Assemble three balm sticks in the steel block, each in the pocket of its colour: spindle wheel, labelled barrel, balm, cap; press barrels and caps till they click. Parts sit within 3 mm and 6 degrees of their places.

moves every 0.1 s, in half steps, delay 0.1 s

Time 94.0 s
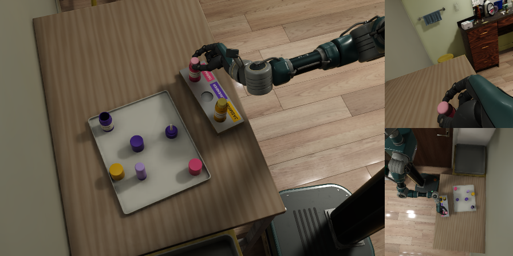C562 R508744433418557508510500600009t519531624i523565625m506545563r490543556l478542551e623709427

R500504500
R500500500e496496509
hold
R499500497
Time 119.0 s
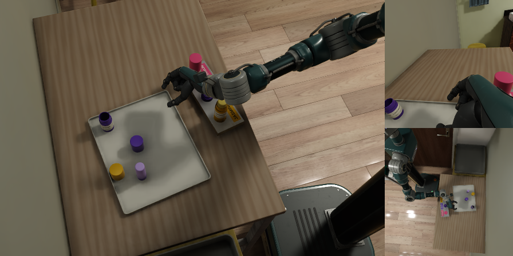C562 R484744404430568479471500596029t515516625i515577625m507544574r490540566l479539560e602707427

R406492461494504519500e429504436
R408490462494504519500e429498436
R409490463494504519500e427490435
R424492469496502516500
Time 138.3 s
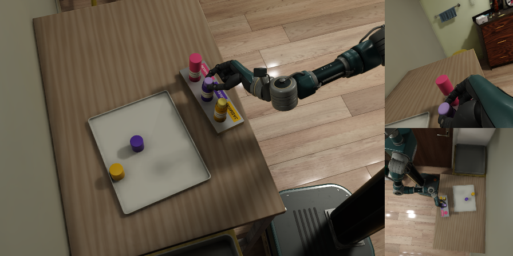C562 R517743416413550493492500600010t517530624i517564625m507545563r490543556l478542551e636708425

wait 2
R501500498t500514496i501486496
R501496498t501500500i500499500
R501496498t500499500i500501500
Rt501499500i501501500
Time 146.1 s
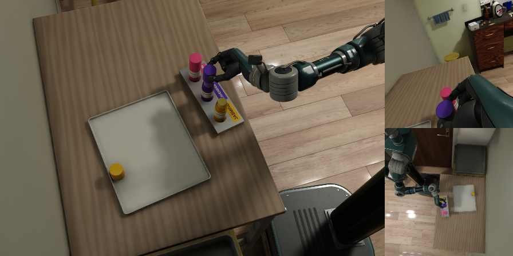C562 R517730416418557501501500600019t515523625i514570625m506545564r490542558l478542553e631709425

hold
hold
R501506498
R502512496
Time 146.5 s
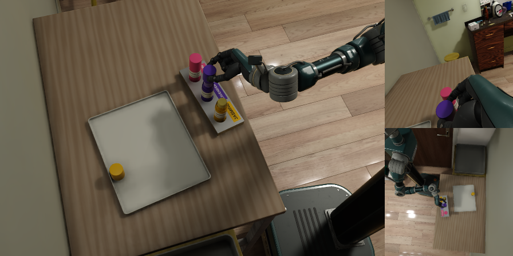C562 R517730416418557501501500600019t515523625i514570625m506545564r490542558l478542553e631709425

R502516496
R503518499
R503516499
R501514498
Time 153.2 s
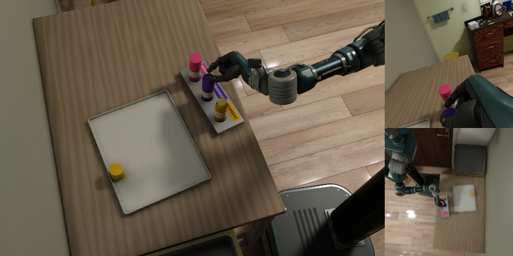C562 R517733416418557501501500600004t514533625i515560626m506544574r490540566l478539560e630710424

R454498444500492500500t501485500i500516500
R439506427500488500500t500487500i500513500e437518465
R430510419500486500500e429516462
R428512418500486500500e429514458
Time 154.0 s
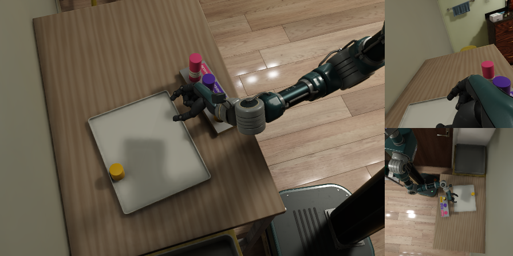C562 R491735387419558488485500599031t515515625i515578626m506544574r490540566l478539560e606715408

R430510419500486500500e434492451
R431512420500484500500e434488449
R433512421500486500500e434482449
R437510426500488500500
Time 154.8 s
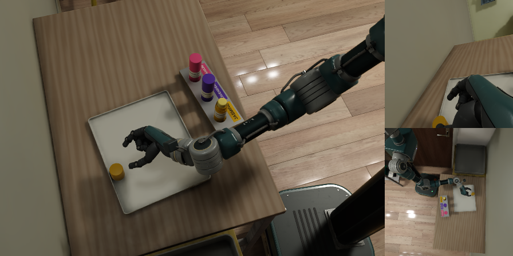C562 R464742356423558474467500595031t515515625i515578626m506544574r490540566l478539560e581710387

R503500499
R503500499
R501500498
R493508495
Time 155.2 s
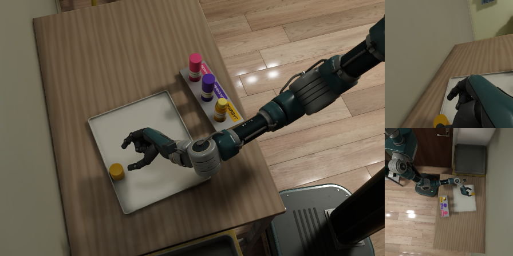C562 R464743356423558473467500595031t515515625i515578626m506544574r490540566l478539560e580710387

R482520491
R471534486500498500500
R467542486
R472548489
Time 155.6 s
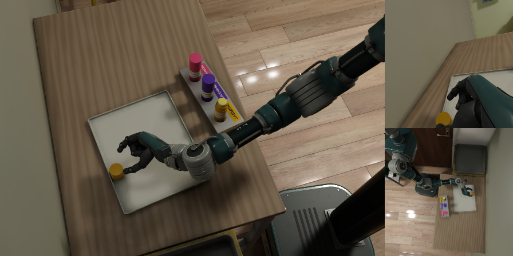C562 R460747354423558473467500594031t515515625i515578626m506544574r490540566l478539560e576707384

R482546491
R493538495
R501528498
R504516502
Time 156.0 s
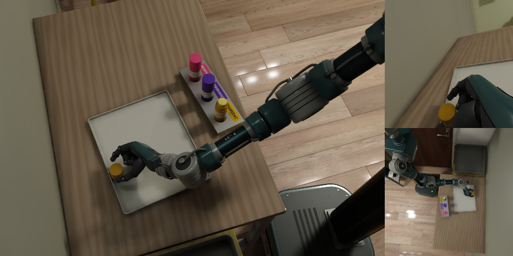C562 R455757352423558473466500594031t515515625i515578626m506544574r490540566l478539560e569702377

hold
R503498499
hold
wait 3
R503496499
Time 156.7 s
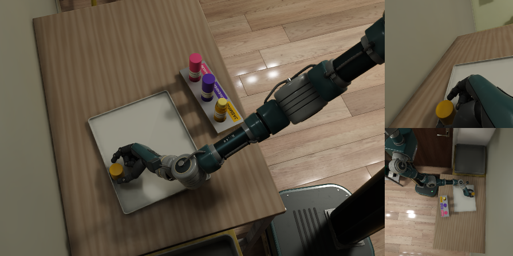C562 R455760352423558473466500594031t515515625i515578626m506544574r490540566l478539560e569702376

hold
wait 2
Rt500507500i500495500
hold
Rt500506500i500495500
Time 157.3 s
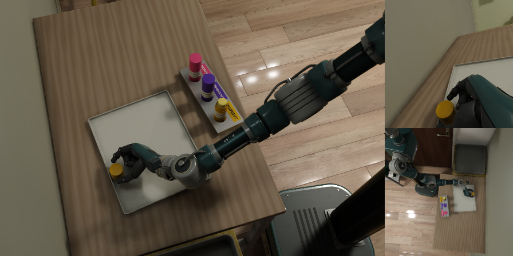C562 R455759352423558473466500594029t515517625i515577626m506544574r490540566l478539560e569702376

Rt500505500i500494500
Rt500505500i500494500
Rt500502499i500498499
Rt500506498i500494498m500500499r500500499l501500499
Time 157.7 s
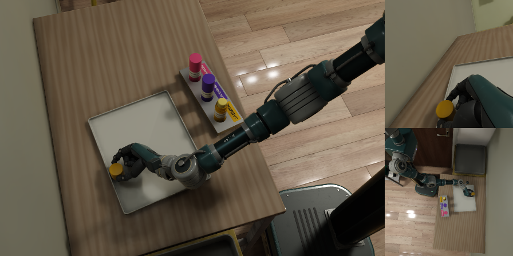C562 R455759352423558473466500594020t515523625i515572626m506544574r490540566l478539560e569702376

Rt501508498i501493498m500500497r500500497l501500497
R503486499
R504468500m500500497r500500497l501500497
R513446505m500500497r500500497
R529426514499502502500i500493499m500500497l501501498e536528543
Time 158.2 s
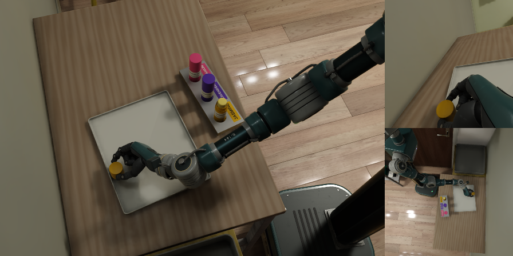C562 R455755353423558473466500594019t515523624i516571625m506544570r490540562l479539556e572705380

R546422525499504502500m500500497r500500497l500500498e548532552
R563434537500504500500e558532554
R576448547500504500500m500500497r500501498l500501498e562528558
R583462551499506502500e561522566
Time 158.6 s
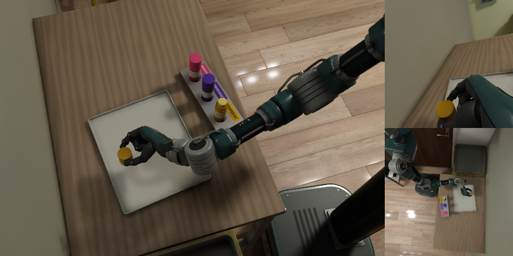C562 R464741358423558474469500595019t515523624i515571625m506544567r490540559l479539554e581710388

R586474553499506502500e564518565
R586482553500506500500t500507499r500501499l500501499e569514559
R588486554502506501500e573510554
R588486554502508501500e574506552
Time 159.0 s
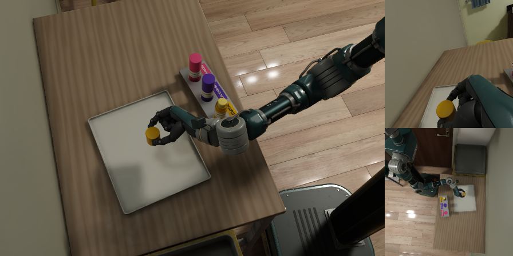C562 R482735370422558477473501596019t515523624i515571625m506544565r490541558l479541552e596714402

R588486554500508500500e576500553
R587486556499506502500e576492553
R587486556499506502500e577486554
R588486554500506500500e578482552
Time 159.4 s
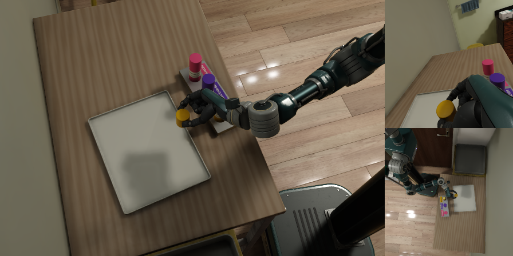C562 R501732383420558481477500597019t515523624i515571625m506544565r490542558l478541552e613714414

R586486553502508501500e577476549
R583488551502508501500e575470548
R568494541e563470541
R547506528500504500500e545478527
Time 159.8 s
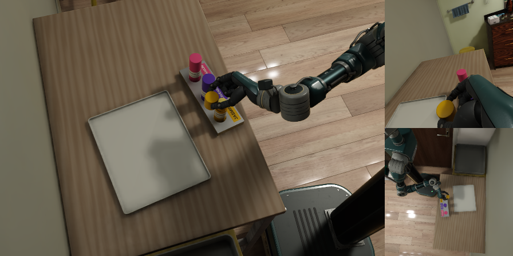C562 R520729395419557485482500598019t515523624i515571625m506544565r490542558l478541552e630709425

R524512514
R509508504
hold
hold
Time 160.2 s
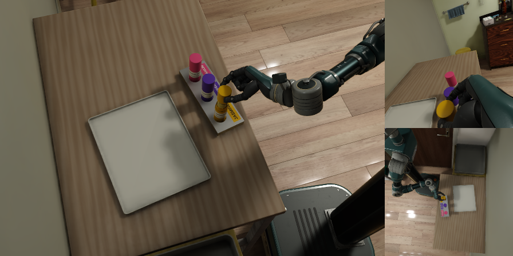C562 R527730399419557487484500599019t515523624i515571625m506544565r490542558l478541552e636706429

hold
hold
R499502497
hold
hold
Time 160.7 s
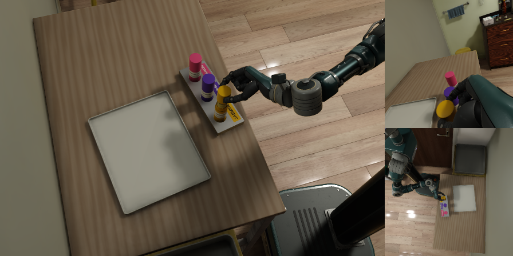C562 R527730399419558487484500599019t515523624i515571625m506544565r490542558l478541552e636706428

hold
R501504498
R500510496
R500516496
R502518496
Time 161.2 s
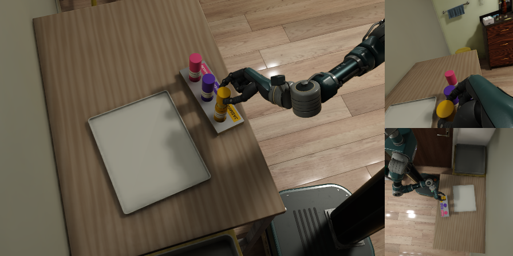C562 R526732399419557487484500599019t515523624i515571625m506544565r490542558l478541552e636706428

R501518498
R501514498
R501512498
R503510499
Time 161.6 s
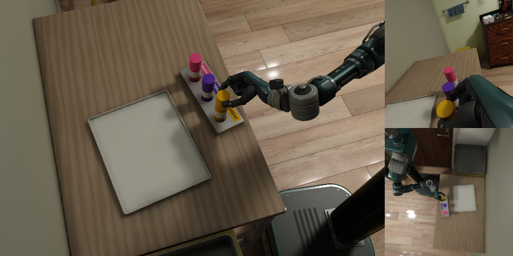C562 R526736399419557487484500599019t515523624i515571625m506544565r490542558l478541552e637707427

R503510499
R501512498
R501516498
R501514498
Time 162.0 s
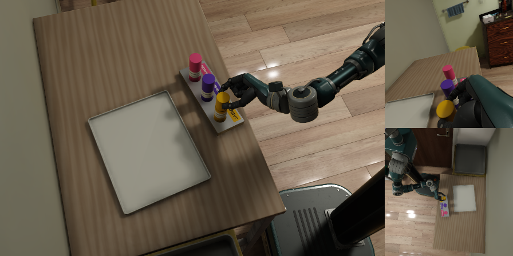C562 R526738399419557487484500599019t515523624i515571625m506544565r490542558l478541552e637707426

R501508498
hold
R501500498
hold
Rt500505499i501495499r500501500
Rt500502500i500498500r500501500
Rt500499500i500501500r500499500
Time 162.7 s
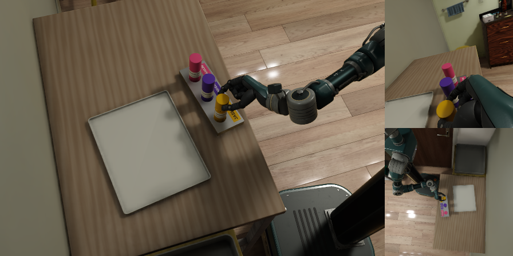C562 R526740399419557487484500599020t515523624i515572625m506544565r490542558l478541552e637707426

Rt500499500i500501500r500499500
Rt500498500i500502500
Rt500498500i500502500
Rt500497500i500503500
Rt500497500m500500504r500500503l500498502
Rm500500506r500499504l501498503
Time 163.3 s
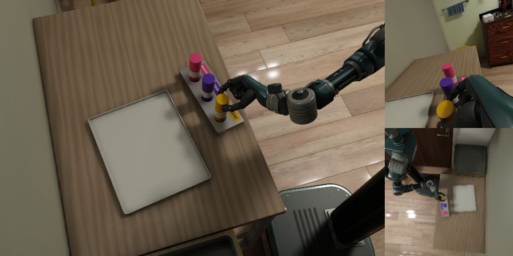C562 R526740399419557487484500599025t514519624i515575625m506544565r490541558l478541552e637707426

Rm500500506l501499505
R501498498m500500505l500500504e496496509
R501488498r500500502l500500503
R501478498m500500502
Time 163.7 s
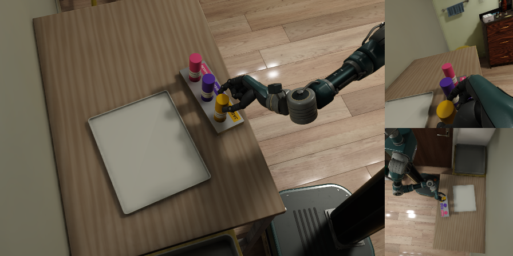C562 R526740399419557487484500599027t514518624i515576625m506544572r490540562l479540557e637707426

R501476498r500500502l500500502
R502480496m500500501r500500502
R503488499r500500502
Rr500500502
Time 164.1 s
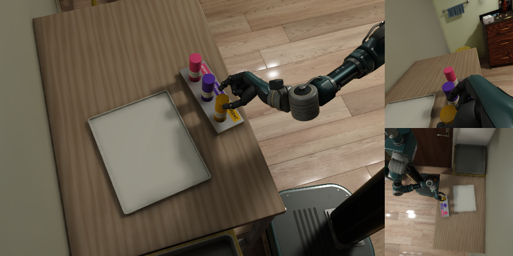C562 R526735399419558487484500599027t514518624i515576625m506544574r490540564l478539559e637707427

hold
hold
Rt500506500i500494500
Rt500512500i500488500
Rt500512500i500488500
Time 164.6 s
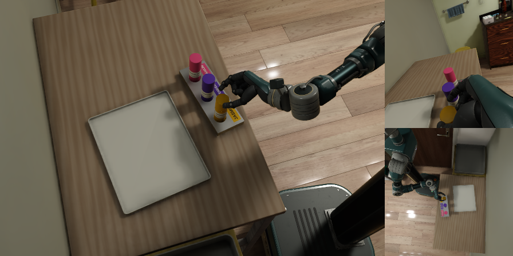C562 R526735399419557487484500599022t514521625i515573626m506544574r490540566l478539559e637707427

Rt501503499i501496499
Rt501514496i502485496m500500498r500500498l501500499
Rt500503500i500496500m499500500r499500500l501500500
Rt500500501m500500501r500500501
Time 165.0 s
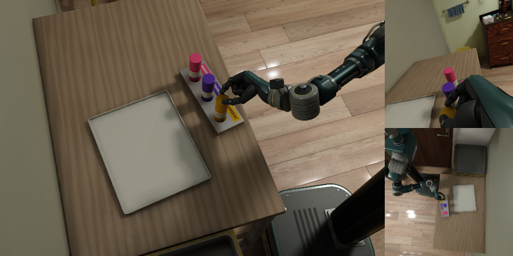C562 R526735399419557487484500599001t515535623i516558624m506544573r490540565l479539559e637707427

Rt500497501i500502501m500500501r500500501
Rt501513496i502486495m500500498r500500498l500500498
Rt500501500i500501500m499500500r499500500l500499500
R501500498t500503499i500498499m500500499r500500499
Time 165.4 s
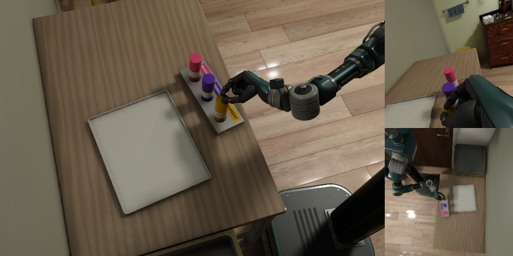C562 R526735399419557487484500599000t515539622i517552623m506544573r490540565l479539558e637707427

R503504499t500494502i499508502m500500501r500500501l500500501
R503508499i499505502
R503510497
R503512497
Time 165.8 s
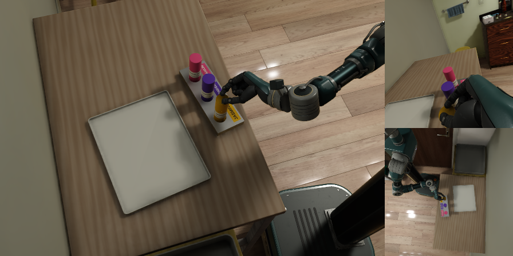C562 R527736399419557487484500599002t516534624i516559625m506544574r490540566l479539559e637707427

R503518497
R504524495t498498500i499502500
R504530495
R504534495t496497501e499500502
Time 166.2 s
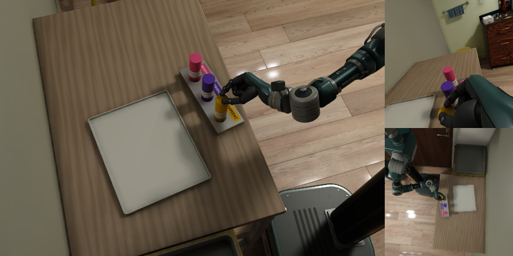C562 R527737399418555487484499599002t518534624i517559625m506544574r490540566l479539559e638707426

R504534495t495498501i498503501
R502534494t496501500i498499500
Rt497506498i499494498m500500498r500500498l500500498
R502526496t497509497i499491497m500500497r500500497l501500497
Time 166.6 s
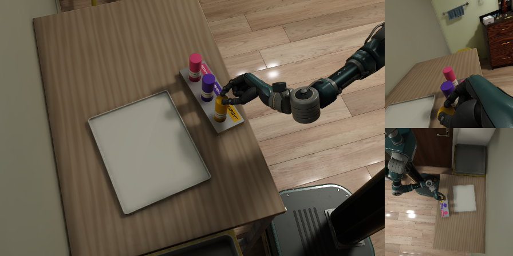C562 R527737399417554487484498599002t519534624i517559625m506544574r490540566l479539559e637706427

R502518496t497507498i499493498m500500497r500500497
R500506496m500500497r500500497l501501497
R500498496t497501500i499501501m500500497r500500497
R500488496t497500500i499502501m500500497r500500497l500500498
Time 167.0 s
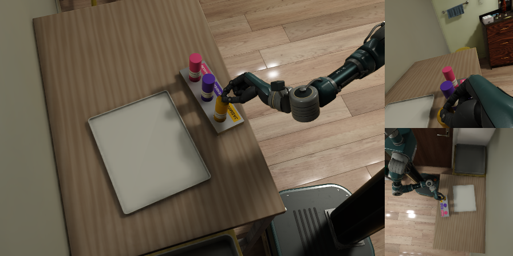C562 R527737399419557487484499599000t518540623i517552623m506544570r490540562l479540556e637707427

R500476496t498498500i500503501m500500497r500501498l500500498
R499474497t499493502i499507502m500500503r500500504l500499503
Rt499494502r500500504
R501496498m500500503
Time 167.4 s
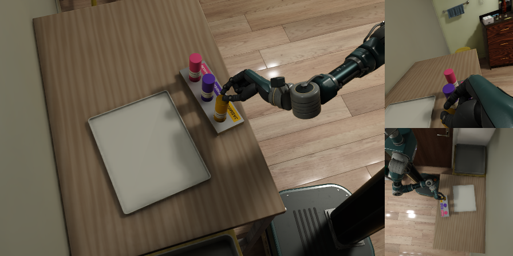C562 R527733399419558487484500599000t516536624i516558625m506544570r490540562l479539556e637707427

Rm500500502r500500502l500500502
Rm500500502r500500502l500500502
R509492499t500495500i499505500m500500502r500500502e504492512
R525478502t500490500i499510500m500500502e514486519
R547466506t500485500i499515500e535476525
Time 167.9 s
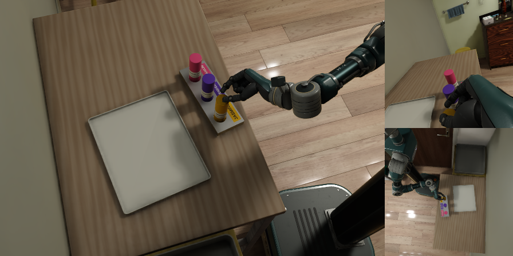C562 R527732399419557487484500599005t515532625i516561625m506544573r490540565l479539559e637706428

R571458512t500485500i500515500e557462530
R575460512e562456532
R562470508e550460525
R537484505e531474515
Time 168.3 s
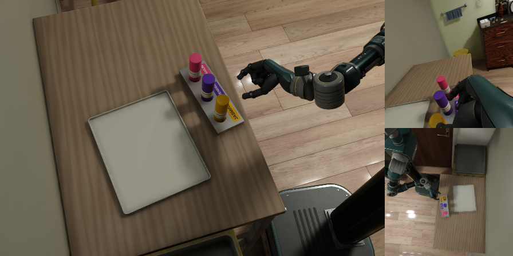C562 R541724401419558487484500599030t515516625i515578625m506544574r490540566l479539559e648699434

R513494501
hold
hold
hold
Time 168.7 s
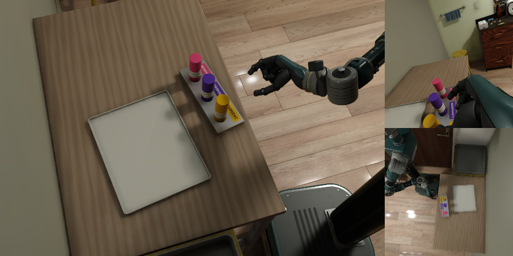C562 R545722402419557487484500599033t515514625i515580625m506544574r490540566l479539559e652696435

hold
hold
hold
hold
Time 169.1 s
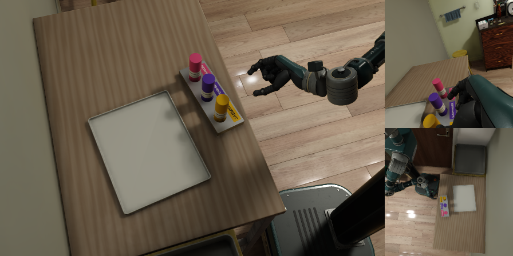C562 R545722402419557487484500599033t515514625i515580625m506544574r490540566l479539559e652696435

hold
hold
hold
hold
